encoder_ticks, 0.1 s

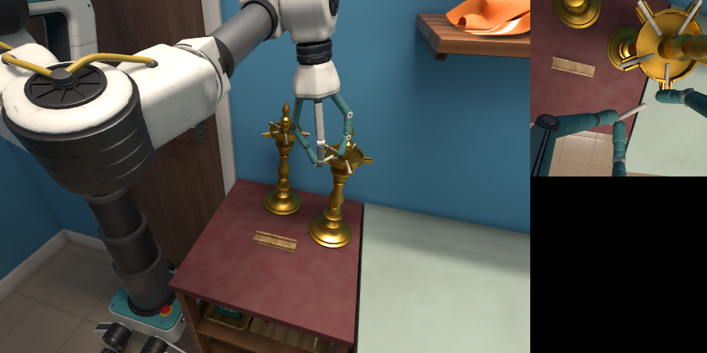R joints 75 15 -76 100 68 -101 96, 580 58 312, 15 0 -99, 95 -27 15, 35, tips 0 -7 200, 48 28 199, -7 5 200. Torso joints 524. Camera 619 -445 638, -24 76 -60, 95 30 -1
2901,2215,1183,3188,2824,898,3143,35,0,-7,200,48,28,199,-7,5,200,524

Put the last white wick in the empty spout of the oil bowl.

2964,2121,1202,3036,2819,894,3210,20,0,-2,198,48,28,199,-3,-2,198,524
